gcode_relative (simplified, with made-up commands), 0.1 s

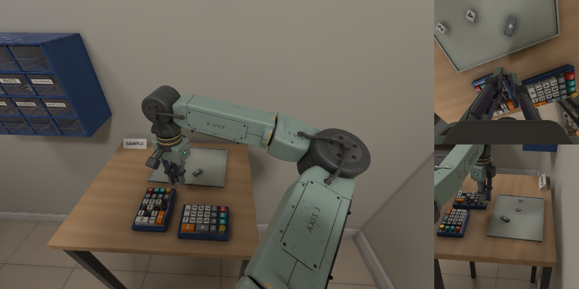R 634 75 76, 1 -1 -100, -53 -85 0, 15. Base. Camera 242 -8 510, 78 -7 -62, -10 -100 0

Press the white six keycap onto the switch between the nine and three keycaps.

G91 G1 X-16.3 Y14.3 Z-1.8 A-0.3 B0.1 C5.7 S9.9
